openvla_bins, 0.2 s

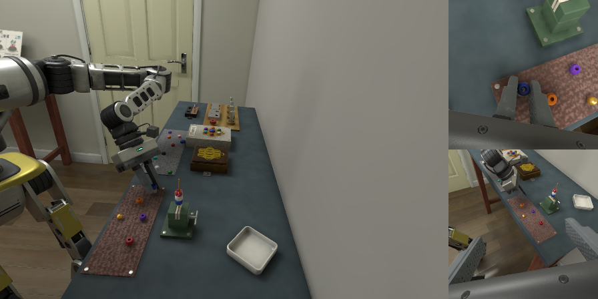R -371 15 253, 43 15 89, 90 4 -44, 110. L -190 101 632, 41 90 13, -56 36 -75, 16. Camera 442, 9 -87 -48

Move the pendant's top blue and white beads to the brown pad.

128 128 128 128 128 128 255 128 131 130 128 128 128 29
